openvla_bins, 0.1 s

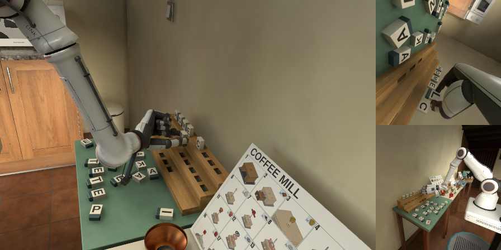R -27 39 968, 88 6 48, -40 -45 80, 12, tips 22 43 176, 22 89 178, 10 64 89, -14 61 80, -31 59 72. Base. Camera 620, 8 -89 -46

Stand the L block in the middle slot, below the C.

128 128 128 128 128 128 0 128 128 128 128 128 128 128 128 128 128 128 128 128 128 128 128 128 128
